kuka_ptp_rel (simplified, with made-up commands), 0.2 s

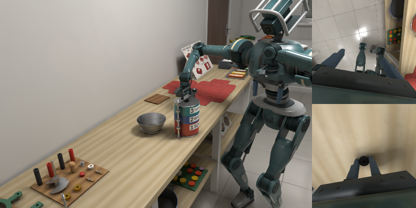R joints 81 87 -107 117 -103 68 8, 328 -405 817, 0 0 -100, 42 -91 0, 28. L joints 104 49 -80 130 -69 100 -97, 314 161 1061, 0 0 -100, 0 -100 0, 110. Torso joints 380. Base. Camera 1310 793 1526, -49 -77 -40, -83 55 -5

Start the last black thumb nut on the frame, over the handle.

R: PTP_REL {A1 1.74, A2 1.37, A3 2.27, A4 1.60, A5 1.77, A6 3.65, A7 -0.78}
R: GRIP(20.4)
L: PTP_REL {A1 0.01, A2 0.06, A3 0.02, A4 0.07, A5 0.02, A6 -0.01, A7 0.01}
